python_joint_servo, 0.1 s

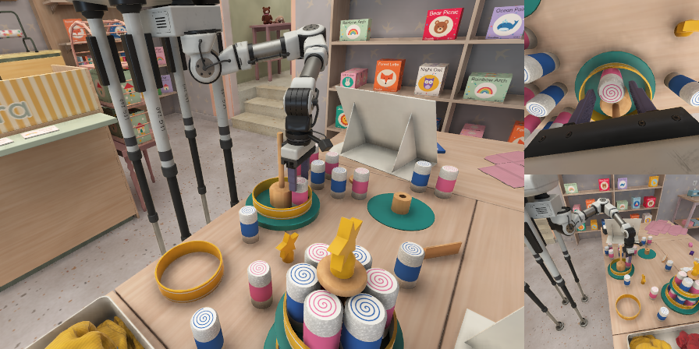R joints -46 100 105 118 89 72 -75, 662 -76 874, 0 0 -100, 9 -100 0, 60. Torso joints 674. Base. Camera 1026 -643 1274, -58 66 -49, 77 63 -6
arm.servo_j([-0.810, 1.737, 1.831, 2.058, 1.546, 1.264, -1.313])
arm.gripper.move(0.060)
torso.move(0.674)
base.move(0.000, 0.000, 0.000)

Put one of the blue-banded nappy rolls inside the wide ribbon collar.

arm.servo_j([-0.810, 1.763, 1.790, 2.043, 1.497, 1.290, -1.293])
